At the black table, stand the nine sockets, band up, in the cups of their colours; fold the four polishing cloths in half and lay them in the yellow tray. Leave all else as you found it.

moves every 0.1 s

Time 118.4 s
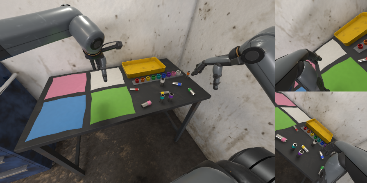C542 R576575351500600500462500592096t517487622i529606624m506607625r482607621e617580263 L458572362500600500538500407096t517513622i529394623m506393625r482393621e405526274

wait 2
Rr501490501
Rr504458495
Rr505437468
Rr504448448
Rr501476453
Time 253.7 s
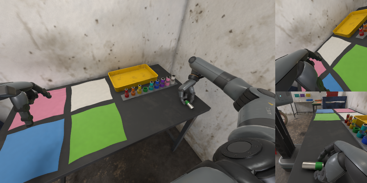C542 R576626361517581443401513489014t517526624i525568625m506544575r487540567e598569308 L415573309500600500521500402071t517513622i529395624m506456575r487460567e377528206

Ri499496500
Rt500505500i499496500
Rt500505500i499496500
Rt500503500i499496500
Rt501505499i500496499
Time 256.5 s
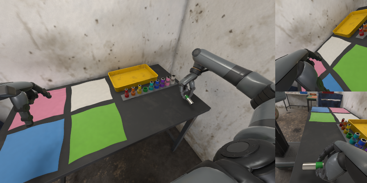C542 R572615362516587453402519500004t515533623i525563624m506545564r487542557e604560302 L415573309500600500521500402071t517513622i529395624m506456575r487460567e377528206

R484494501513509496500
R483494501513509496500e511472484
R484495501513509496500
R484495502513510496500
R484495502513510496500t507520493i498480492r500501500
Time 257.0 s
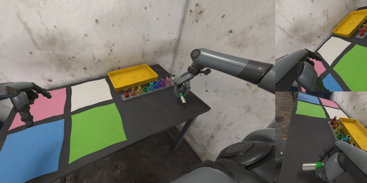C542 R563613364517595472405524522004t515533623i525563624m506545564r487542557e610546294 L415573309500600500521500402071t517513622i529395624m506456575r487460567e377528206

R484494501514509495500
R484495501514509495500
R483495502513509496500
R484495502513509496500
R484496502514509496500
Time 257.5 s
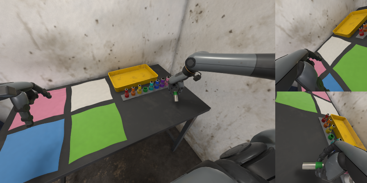C542 R555611365523597493413524543005t516533623i525563624m506545564r486543557e608529288 L415573309500600500521500402071t517513622i529395624m506456575r487460567e377528206

R484496501514509496500
R484495501514509496500
R484496502513509495500
R483497502513509496500
R483497502513509496500
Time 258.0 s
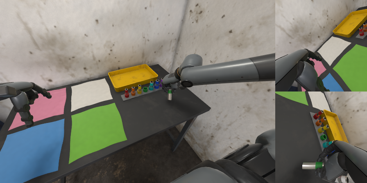C542 R547609366531594512423518562005t517533623i525563624m506545564r486543557e604520286 L415573309500600500521500402071t517513622i529395624m506456575r487460567e377528206

R484496501513508496500e510523506
R485496501514509496500e522558509
R486496503514510496500e524584512
R487497503514510496500e510580515
R484496503514509495500
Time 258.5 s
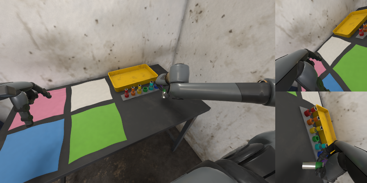C542 R538606368541587528436506576005t517533623i525563624m506545564r486543557e611548291 L415572309500600501521501402071t517513622i529395624m506456575r487460567e377528206

R483496502513509495500
R482496501513509495500
R483497501513509495500
R484497502514509495500
R484497503514509495500
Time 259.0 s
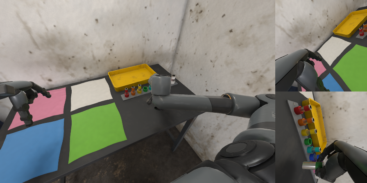C542 R530603369553575539448492585005t517533623i525563624m506545564r486543557e603570302 L415572309500600501521501402071t517513622i529395624m506456575r487460567e377528206

R483498503513509495500
R483498503513509495500
R484498503513509495500
R485498506512508496500
R484500509511507496500
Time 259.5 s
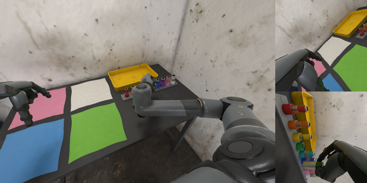C542 R522602371566559546461474588005t517533623i525563624m506545564r486543557e587582312 L415572309500600500521500402071t517513622i529395624m506456575r487460567e377528206

R483503517507505497500
R482505524
R484505526
R487505523
R491504518
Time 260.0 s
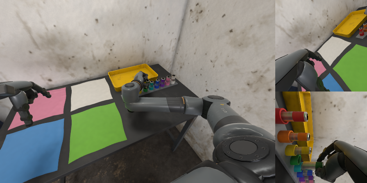C542 R512603383571553547465468588005t517533623i525563624m506545564r486543557e575586318 L415572309500600500521500402071t517513622i529395624m506456575r487460567e377528206

R494503513500499501500
R496502507
hold
hold
hold
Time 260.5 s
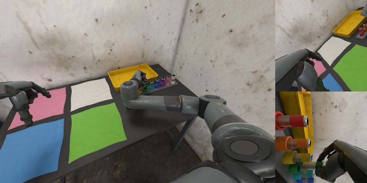C542 R510605387570554548465468588005t517533623i525563624m506545564r486543557e572586319 L415572309500600500521500402071t517513622i529395624m506456575r487460567e377528206

R500500499499500500500e500496501
R500501499498500500500
R501501499498500499500
R501501499497500499500
R500501499497500499500
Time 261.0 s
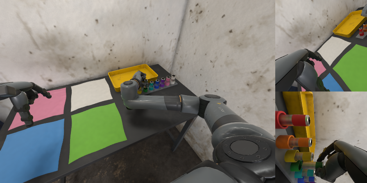C542 R511606386570555545464472589005t517533623i525563624m506545564r486543557e573586319 L415573309500600500521500402071t517513622i529395624m506456575r487460567e377528206

R500501499497500500500
R500502499t504520493
hold
R500502500
R500502500
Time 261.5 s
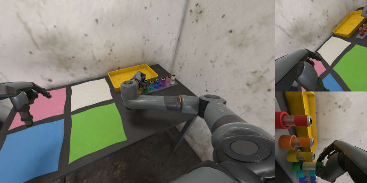C542 R511607386570556544464474590005t516533623i525562624m506545564r486543557e572586319 L415573309500600500521500402071t517513622i529395624m506456575r487460567e377528206

R500502500
R500502500
R500502500
R500502500
R500502500
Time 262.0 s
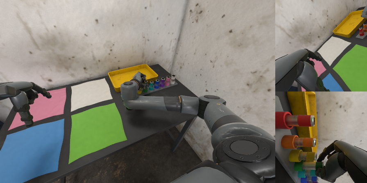C542 R511608386570556544464474590005t516533623i525562624m506545564r486543557e572586318 L415573309500600500521500402071t517513622i529395624m506456575r487460567e377528206

R500502499
R500502499
R500503500500500499500
R500503500
R500503500
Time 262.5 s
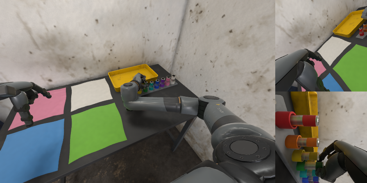C542 R511610386571555544464474590005t516533623i525563624m506545564r486543557e572587318 L415573309500600500521500402071t517513622i529395624m506456575r487460567e377528206

R500504500
R500505500
R500504499
R500503499
R500503500
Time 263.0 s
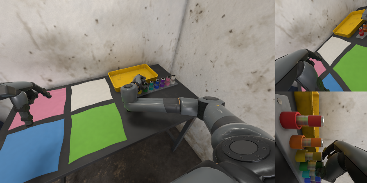C542 R511612386571555544464474590005t516533623i525563624m506545564r486543557e572588318 L415573309500600500521500402071t517513622i529395624m506456575r487460567e377528206

R501503500
hold
hold
R500500500
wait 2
Rt502510497i499489496
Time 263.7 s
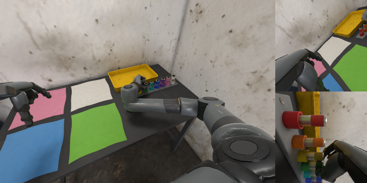C542 R511613386571555544464474590005t516533623i525563624m506545564r486543557e572588318 L415573309500600500521500402071t517513622i529395624m506456575r487460567e377528206

Rt500501500i500499500
Rt500499500i500501500
Rt500499500i500502500
Rt500498500i500502500
Rt500498500i500502500
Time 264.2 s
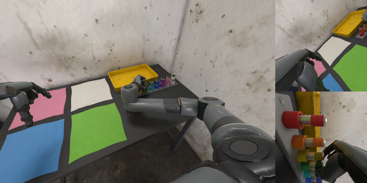C542 R511613386571555544464474590009t516530624i525565625m506545564r486543557e572588318 L415573309500600500521500402071t517513622i529395624m506456575r487460567e377528206

Rt501490500i501508500m500499504r500499504
Rt501491500m500500506r500499505
Rm500500506r500499505
Ri500501500m500500506r500499505
Rm500499505r500499504
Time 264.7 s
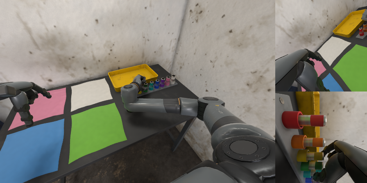C542 R511613386571555544464474590021t517521624i526573625m506544571r487541563e572588318 L415573309500600500521500402071t517513622i529395624m506456575r487460567e377528206

Rm500499504r500499504
hold
hold
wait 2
R500496499
R499490499
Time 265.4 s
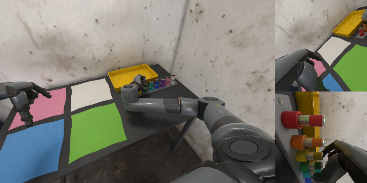C542 R511612386571555544464474590021t517521624i526572625m506543574r487540567e572588318 L415573309500600500521500402071t517513622i529395624m506456575r487460567e377528206

R498481499
R496473498
R493471493498500503500e498490506
R488474484495499507500e497494504
R484480477493498510500
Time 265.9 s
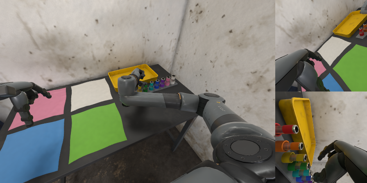C542 R507599381566562542465476590021t517521624i526572625m506543574r487540567e571585320 L415573309500600500521500402071t517513622i529395624m506456575r487460567e377528206

R481487473491498512500
R480490471490497514500
R480492471490497514500
R480492471490498514500
R479492471490498514500
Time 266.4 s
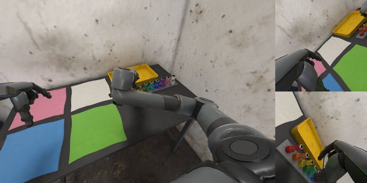C542 R495594366546583532466483592021t517521624i526572625m506543574r487540567e566590319 L415573309500600500521500402071t517513622i529395624m506456575r487460567e377528206

R480492471490498513500e486510498
R480492471490498513500e492499503
R480494471490497514500e497494505
R481498472490497514500e496500501
R480504472490498513500e492511495
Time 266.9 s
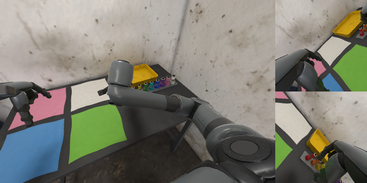C542 R484592350522596517464492593021t517521624i526572625m506543574r487540567e562591319 L415573309500600500521500402071t517513622i529395624m506456575r487460567e377528206

R479512472491498512500e491517490
R479519473492498511500
R480523473492498511500
R481523475493498510500
R483522478494499508500
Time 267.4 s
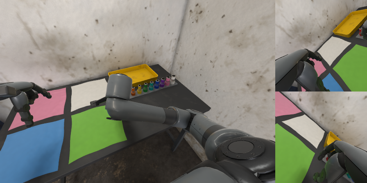C542 R472603335502600503462498592021t517521624i526572625m506543574r487540567e559602312 L415573309500600500521500402071t517513622i529395624m506456575r487460567e377528206

R486518482495499507500
R490514486496499506500
R494508491497499504500
R498504496
hold
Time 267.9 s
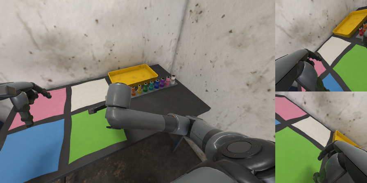C542 R468608329495600497461500592021t517521624i526572625m506543574r487540567e559607308 L415573309500600500521500402071t517513622i529395624m506456575r487460567e377528206

hold
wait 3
Rt500496501i500505502m500500505r500500501
Rt500486501i501516502m500503520r500498513
Rt500475500i502523500m500524541r500513540
Rt500474498i503527497m500555543r497544552
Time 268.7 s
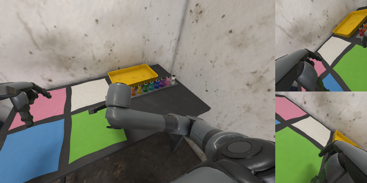C542 R468608330495600497461500592053t517503625i528591626m506554607r487543594e559607308 L415573309500600500521500402071t517513622i529395624m506456575r487460567e377528206

Rt500479497m500553529r495561540
Rm500539509r496550516
Ri500503499m500519500r497528500
Rr499513498
hold
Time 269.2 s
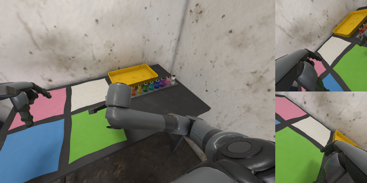C542 R468608330495600497461500592096t517487622i529606624m506606625r482604622e559607308 L415573309500600500521500402071t517513622i529395624m506456575r487460567e377528206

Lm500500504r500500501
Li500499500m500497520r500501513
Lm500476541r500492537
Lm500445543r497456552
Lm500447528r495439540
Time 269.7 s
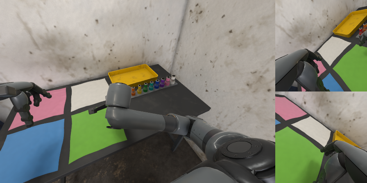C542 R468608330495600498461500592096t517487622i529606623m506607625r482607621e559607308 L415573309500600500521500402089t517513622i529394623m506421622r486438616e377528206

Lm500464508r496448517
Lm500483500
Lm500491500r499487498
Rt500502501i500498501m500497500r500497500 L500501500t500498501i500502501m500504500r500499499
R500501500t500508502i499492501m500491500r501492500 L501505500t500492502i499508501m500511500r501507499
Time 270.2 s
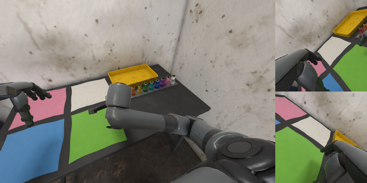C542 R468608330495600498461500592096t517488622i529605624m506605624r482605621e559607308 L415573309500600500521501402096t517512622i529395624m506399625r482398622e377528206

R499503500t500511502i499489501m500488500r501489500 L502511500500499500500t500489502i499511501r501510499
R500506500t500513501i499488500m500488500r501489500 L503517501500498500500t500487501i499511500m500511500r501510499
R500507500i499488500m500488500r501489500 L504522501501497499500i499507499m500512500r501512500
R500508500501500500500t500506500i499488500m500488500r501489500 L505527501501497499500t500495499i499507499m500512500r501512500
R500509500i499495500m500489500r501489500 L505531501501497499500t500495499i499510500m500505500r501505500
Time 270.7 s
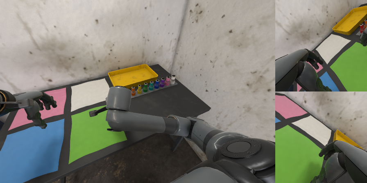C542 R468611330495600498461500592066t517503625i527585625m506586625r484587621e560607307 L417584309501600501525501403067t517497624i527411625m506417625r484416621e376529208

R500510500t500503498i500495500m500495500r500496500 L505533501500497499500t500491500i499509500m500503500r500504500
R500510500t500508499i500496500m500497500r500496500 L505532501500497500500t500491500i500504500
R499510500t500502500i500497500 L505532501501496500500t500499500m500502500
R500510500501500500500t500513500i499491499m500494499 L506532501501496499500t500489499i499507499m500505499
R500510500t500503500i500499500m500499500 L506531501501496499500t500498500i500502500m500501500
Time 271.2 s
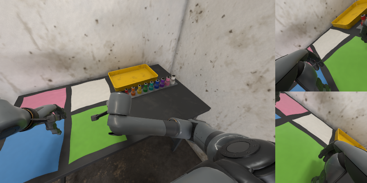C542 R468617330495600499461499592050t517512624i526578624m506579624r484582621e562608305 L420602310503600502532501405049t517486624i526421624m506421624r484419621e374534214

R500509500t500508500i500497500m500498500 L505531501501497499500t500492499i500505499m500502499
R500509500t500499500i500504501m500502501e505500499 L505532501500497500500t500503500i500497500m500498500
R500509499501500501500e505500499 L505532501500497500500e498510517
R499509500i500502500e504501498 L505529501501497499500
R500508500m500501500e502501497 L504523501501497499500
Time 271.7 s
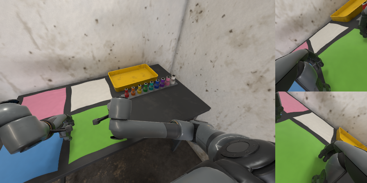C542 R468621329494600500461498592051t517513624i527580625m506581625r484582621e564609304 L423618310504600504537502407051t517487624i527419624m506419624r484419621e373539222

R500505500e502500498 L503519500
R500504500 L502514500500498500500
L501507500
hold
hold
R500500499 L500500500
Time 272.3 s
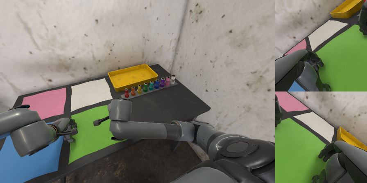C542 R468623330494600500461498592051t517513624i527580625m506581625r484582621e565609303 L423623311504600504539502408052t517487624i527419624m506419624r484419621e373543226

R500501500 L500501500
R500503500 L500503500
R500504500 L501503500
R500504500 L501503500
R500503500 L500503500
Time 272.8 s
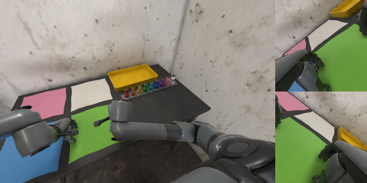C542 R467624330494600500461498592052t517513624i527580625m506581625r484582621e565609303 L423624311504600504539502408052t517487624i527419624m506419624r484419621e373543226

R500504500 L500503500
L500504500
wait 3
Rt500499500
hold
Lm500499501
hold
L500503500
R500504500499500499500 L500503500499500500500
R500504500498500499500 L500503500498500499500
